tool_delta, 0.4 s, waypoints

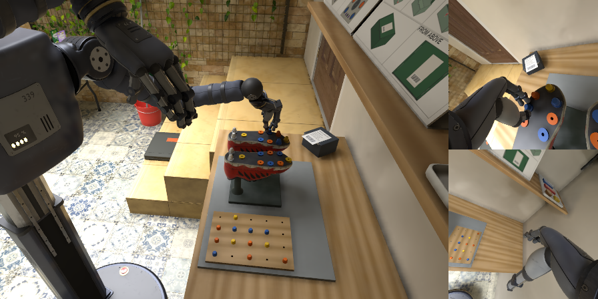R -105 231 415, 0 100 0, 89 0 -45, 96, tips 15 -12 123, 21 106 124, 4 106 125, -13 107 122, -28 104 102. L 181 620 939, 0 100 0, -74 0 -67, 13, tips 14 -30 125, 24 -57 126, 6 -59 125, -10 -42 58, -22 -41 52. Base. Camera 843, 0 61 79, 100 0 0

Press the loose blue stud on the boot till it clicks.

R500500500 L493515490500500500509t501502500i500492499m500493500r500501506l501502505 B500500500
